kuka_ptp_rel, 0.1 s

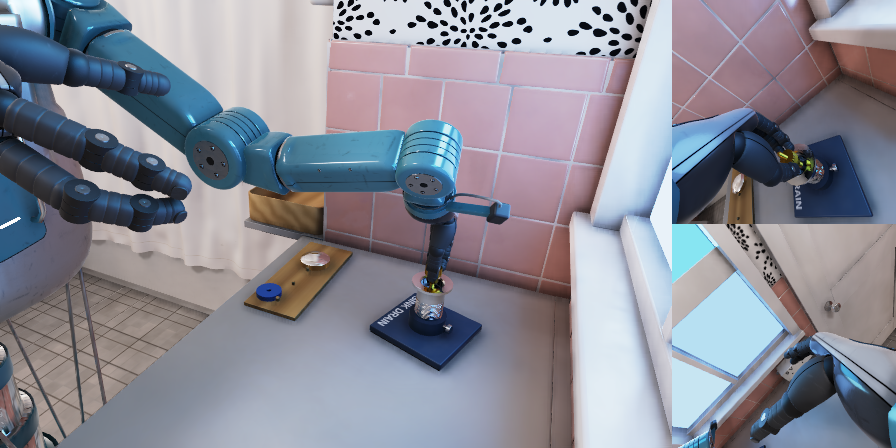R joints 40 -6 -31 134 -8 -109 112, 476 -20 395, 57 75 -33, 67 -66 -34, 96, tips 15 -12 123, 21 106 124, 4 106 125. L joints 56 6 -7 50 -28 -104 89, 585 373 120, 0 0 -100, 11 -99 0, 17, tips 15 -32 124, 24 -63 125, 6 -65 125. Torso joints 371. Base. Camera 695 -228 469, -38 82 -43, 90 43 3

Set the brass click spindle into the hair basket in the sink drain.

L: PTP_REL {A1 -0.16, A2 -0.04, A3 0.02, A4 -0.18, A5 0.00, A6 0.28, A7 0.20}
L: GRIP(2.5)
